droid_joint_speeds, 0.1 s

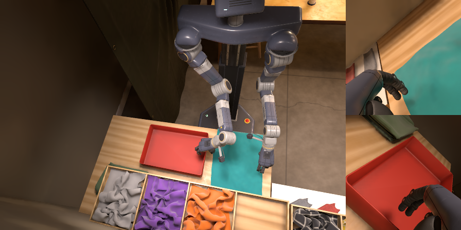R joints -65 40 58 65 -69 -93 96, 467 -76 109, 0 0 -100, 15 -99 0, 54, tips 15 13 124, 24 81 125, 7 81 125, -10 41 63, -22 39 56. L joints 22 -3 -14 93 6 -53 -10, 465 233 68, 2 0 -100, -100 -1 -2, 60, tips 15 -10 125, 24 -85 125, 6 -84 125, -10 -40 66, -22 -39 59. Torso joints 707. Base. Camera 860 39 1436, -40 -24 -88, -22 96 -16

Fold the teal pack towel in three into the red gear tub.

[-0.23, -0.20, -0.11, 0.22, 0.11, 0.17, -0.38, 0.37, 0.000, 0.000, 0.000, 0.000, 0.000, 0.000, 0.000, 0.000, 0.000, 0.000, -0.007, 0.011, 0.000, 0.000, 0.000, 0.01, -0.04, 0.02, -0.01, 0.02, 0.05, -0.04, 0.38, 0.000, 0.000, 0.000, 0.000, 0.000, 0.000, 0.000, 0.000, 0.000, 0.000, 0.000, 0.000, 0.000, 0.000, 0.000, 0.000, 0.000, 0.000, 0.00]
